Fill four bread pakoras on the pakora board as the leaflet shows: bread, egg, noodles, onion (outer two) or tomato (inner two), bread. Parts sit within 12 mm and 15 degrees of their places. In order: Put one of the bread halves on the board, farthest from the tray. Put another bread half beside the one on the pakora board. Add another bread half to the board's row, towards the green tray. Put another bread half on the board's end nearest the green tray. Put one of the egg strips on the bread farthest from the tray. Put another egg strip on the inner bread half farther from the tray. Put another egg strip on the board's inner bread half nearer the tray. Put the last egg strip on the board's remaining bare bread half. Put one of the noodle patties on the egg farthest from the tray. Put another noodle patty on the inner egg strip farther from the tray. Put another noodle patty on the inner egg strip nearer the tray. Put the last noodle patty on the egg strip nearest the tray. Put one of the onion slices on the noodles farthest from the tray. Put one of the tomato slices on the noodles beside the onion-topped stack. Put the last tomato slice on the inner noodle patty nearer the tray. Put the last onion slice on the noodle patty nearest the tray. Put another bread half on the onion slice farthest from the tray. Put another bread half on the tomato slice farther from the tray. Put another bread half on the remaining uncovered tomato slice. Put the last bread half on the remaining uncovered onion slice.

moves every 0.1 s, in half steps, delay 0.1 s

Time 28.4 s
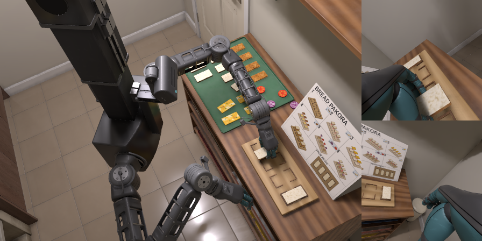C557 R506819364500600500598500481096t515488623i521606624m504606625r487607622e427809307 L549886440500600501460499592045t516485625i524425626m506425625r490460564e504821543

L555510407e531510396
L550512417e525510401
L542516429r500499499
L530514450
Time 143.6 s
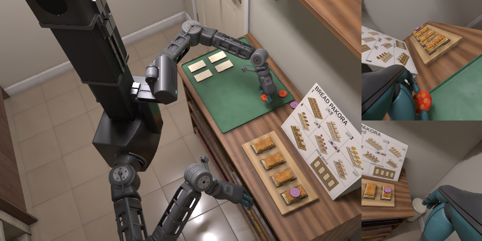C557 R506819364500600500598500481096t515488623i521606624m504606625r487607622e427810307 L556886511499600503461497592023t516480606i516426608m506456566r490458559e474823576

L510488389t501500500m500500503r500501503
L509490388m500500503
L509490388r500500503
L511492387t499500500m500500502
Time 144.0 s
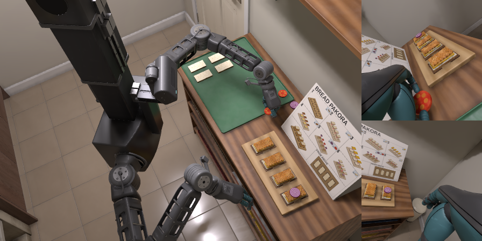C557 R506819364500600500598500481096t515488623i521606624m504606625r487607622e427809307 L558884489499600503461497592024t517480607i516426608m506456570r490459562e485826567

L511494387m500500502
L509496388t499500500r500500501
L510498389499498498500e552504433
L511500389i500500499m500500501r500500501e552498427
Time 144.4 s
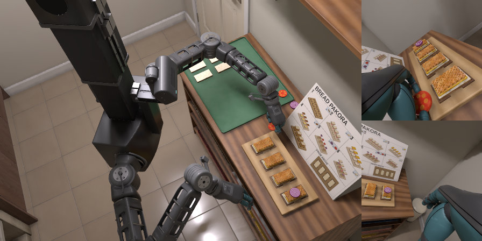C557 R506819364500600500598500481096t515488623i521606624m504606625r487607622e427809307 L560882466499600503461497592024t516480607i516426608m506456572r490459564e496828554

L511502389
L511504387
L509506388i500501500
L510508389
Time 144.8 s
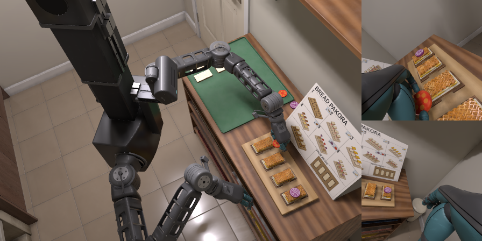C557 R506819364500600500598500481096t515488623i521606624m504606625r487607622e427809307 L562883443499600503461497592025t516480607i516426607m506456573r490459564e505829536

L510510396
L509514405t500499499i500502500e521506413
L508516418t501496499i501504499m500500498r500500498e514502424
L505520434m500500497r500500497e508504437
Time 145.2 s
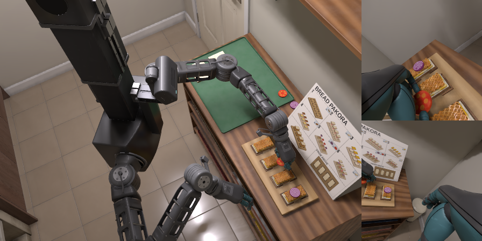C557 R506819364500600500598500481096t515488623i521606624m504606625r487607622e427809307 L564885425499600503461497592025t516481607i516426608m506456573r490459564e509831522

L503522452m500500497
L502524471t500497499m500500497r500500497
L501522487m500500497
L501516497t500498499r500499498
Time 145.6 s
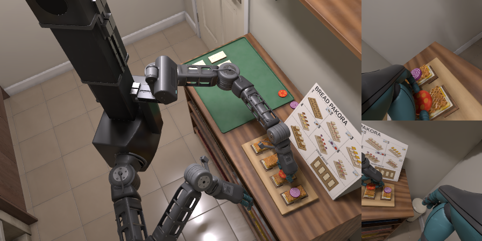C557 R506819364500600500598500481096t515488623i521606624m504606625r487607622e427809307 L565890414499600503460497592024t517480606i517427607m506456568r490459560e510832511

Li500502500
Lt500499500i500501500m500500501r500500501
Lm500500502
Lt499500500i500501500m500500503r500501503
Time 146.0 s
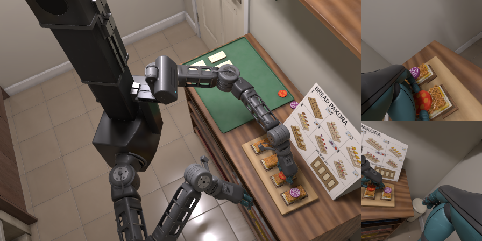C557 R506819364500600500598500481096t515488623i521606624m504606625r487607622e427809307 L565891413500600502460498592023t517480606i517426608m506456568r490459560e510833511

Lt500500499r500500502
Lt500500499i500501500m500500499r500500499
Lt500501500i500499500m500500498
Lt499503501i500497500
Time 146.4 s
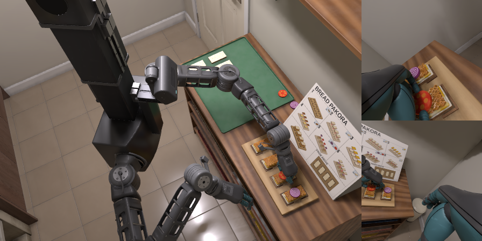C557 R506819364500600500598500481096t515488623i521606624m504606625r487607622e427809307 L565891413500600502460498592024t517480606i517426608m506456569r490459561e510833511

Lt498505502i499495501
Lt499508506i499492506m500500503r500500503
Li499494506m500500504r500501504
Lm500500505r500501504
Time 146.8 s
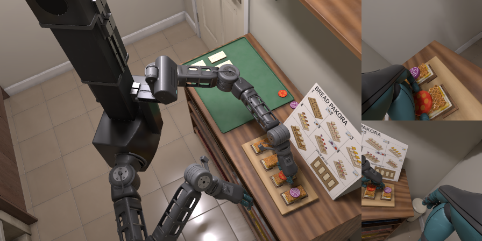C557 R506819364500600500598500481096t515488623i521606624m504606625r487607622e427809307 L565891413500600502460498592035t515487610i516419612m506456570r490459562e510833511

Lt500501502r500500503
L500496500m500500502
L500492500
L500482500
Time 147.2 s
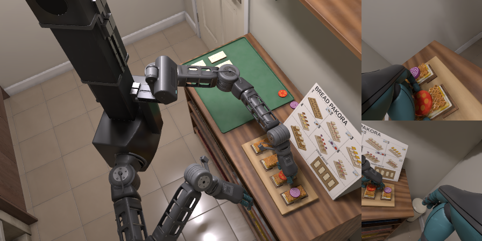C557 R506819364500600500598500481096t515488623i521606624m504606625r487607622e427809307 L565891413500600502460498592037t515489613i515417614m506456574r490459565e510833511

L498472505
L492462529500498500500
L483460558500496500500i500500501
L478468589500494500500e487480597
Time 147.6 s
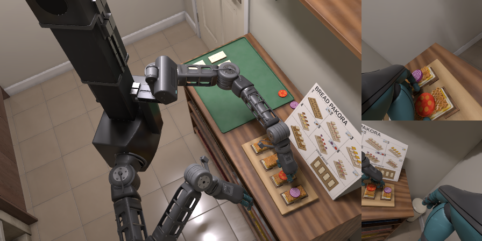C557 R506819364500600500598500481096t515488623i521606624m504606625r487607622e427809307 L564885417500600502460498591037t515489613i515417614m506456574r490459566e510830518

L474478608499494503500e477484609
L476486618499494503500e469486610
L481492618501494502500
L487496618501492502500
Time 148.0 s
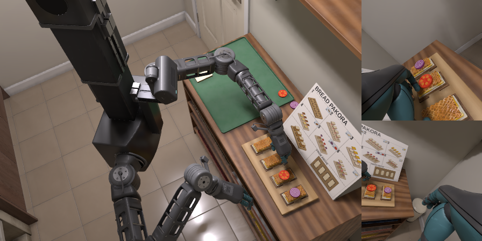C557 R506819364500600501598500481096t515488623i521606624m504606625r487607622e427809307 L559880438500600502456498590037t515489613i515417615m506456574r490459566e504827540

L493498618501492502500
L500498620501492502500
L505500620500494500500
L511504620500492500500e446488567
